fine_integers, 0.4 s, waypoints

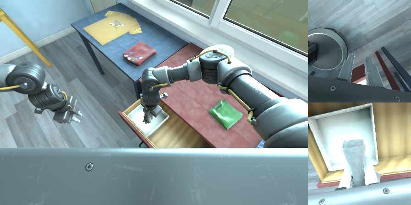R 412 19 833, 2 2 -100, -69 -72 -3, 16. L 350 381 922, 1 0 -100, 100 0 1, 24. Base. Head 0 61. Camera 115 2 1511, 48 0 -88, 0 -100 0
41160,1886,83307,-28928,11578,-132,1646,35019,38140,92158,22181,22180,42,2381,0,0,0,7,10706

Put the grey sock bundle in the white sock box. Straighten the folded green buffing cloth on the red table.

42073,3676,72040,-28630,11969,-231,975,35020,38056,92191,22190,22181,46,2381,-5,0,-2,-5,10706
